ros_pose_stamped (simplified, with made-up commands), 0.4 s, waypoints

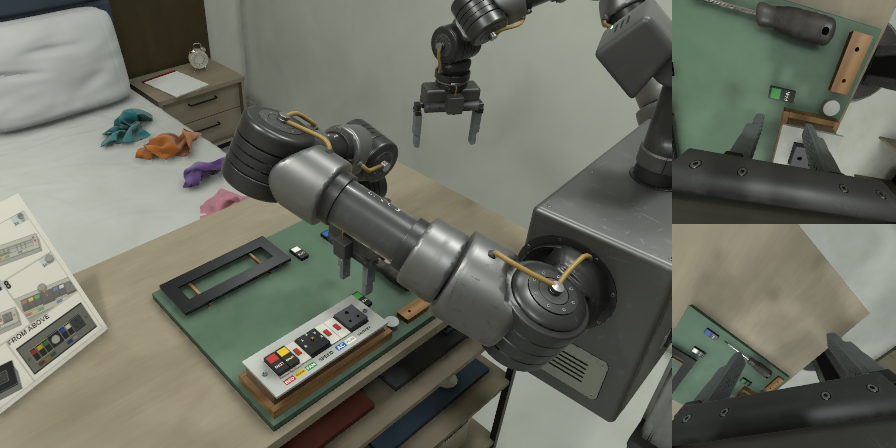R 510 -190 251, 0 0 -100, -62 -78 0, 110. L 454 139 94, 0 1 -100, -100 7 0, 52. Base. Camera -124 779 848, 57 -58 -59, -71 -70 0
right_pose: {position: {x: 0.5104, y: -0.1899, z: 0.2509}, orientation: {x: -0.944, y: 0.329, z: 0.001, w: 0.002}}
right_gripper: {position: 0.1100}
left_pose: {position: {x: 0.4543, y: 0.1389, z: 0.0941}, orientation: {x: -0.680, y: 0.733, z: 0.003, w: 0.001}}
left_gripper: {position: 0.0521}
base: {forward: 0.0000, left: 0.0000, turn_left: 0.000}

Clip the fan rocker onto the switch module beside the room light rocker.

right_pose: {position: {x: 0.5110, y: -0.1884, z: 0.2511}, orientation: {x: -0.944, y: 0.329, z: 0.001, w: 0.002}}
left_pose: {position: {x: 0.4584, y: 0.1148, z: 0.0601}, orientation: {x: -0.683, y: 0.731, z: 0.001, w: -0.001}}
base: {forward: -0.0001, left: 0.0000, turn_left: 0.000}
